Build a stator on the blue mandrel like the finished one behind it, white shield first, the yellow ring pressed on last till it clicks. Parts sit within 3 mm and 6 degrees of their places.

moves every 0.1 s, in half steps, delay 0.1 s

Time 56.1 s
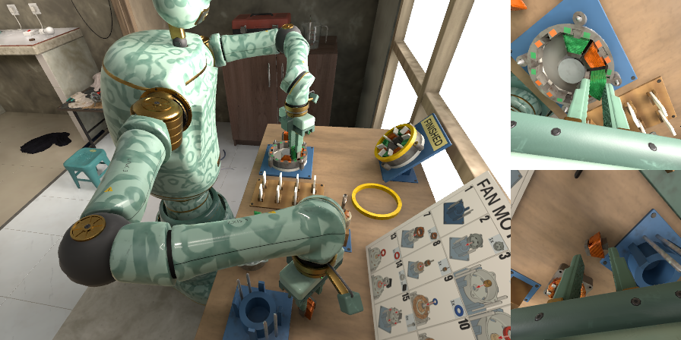C540 R518631311501600500425500434034e446572302 L524628428499600500555500417018e524565501

hold
hold
L498498500
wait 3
L500498500500502500500
L500498498
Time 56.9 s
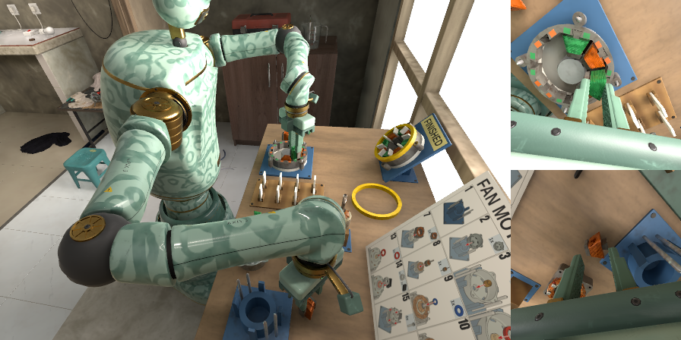C540 R518631311501600500425500434034e446572302 L524628428499600500555500417018e524565501

L500500498
L500502498
L500504500
L500508500
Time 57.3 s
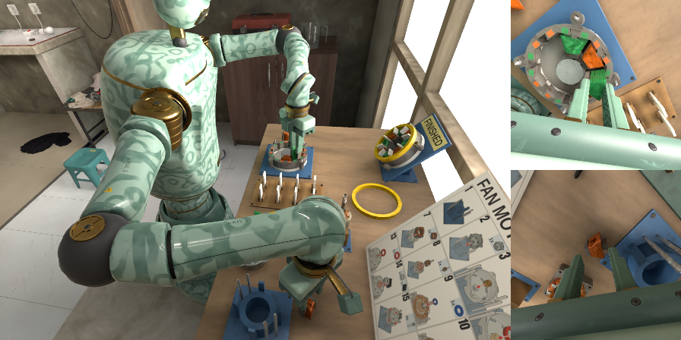C540 R518631311501600500425500434034e446572302 L524629428499600500555500416018e524565500

L498510500
L498510500
L498510500
L500510500
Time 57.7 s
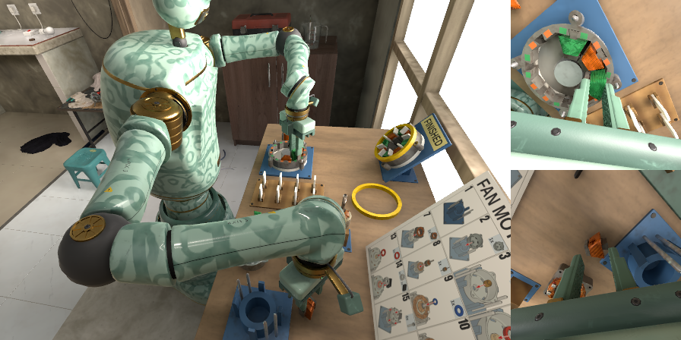C540 R518631311501600500425500434034e446572302 L524631428499600500555500416018e524567500

L500510500
L498510502
L498510500
L500510500
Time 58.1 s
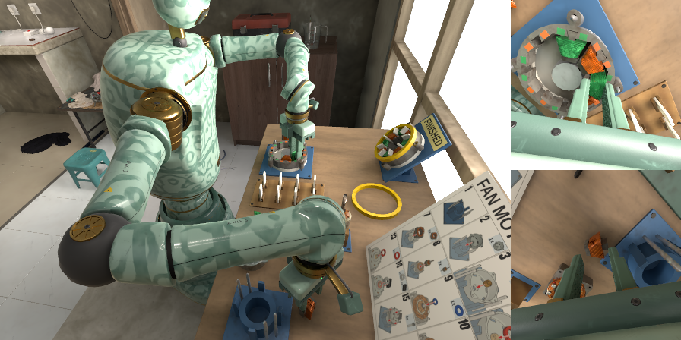C540 R518631311501600500425500434034e446572302 L524633428499600500555500416018e525568500

L500510500
L498508500
L498504500
hold
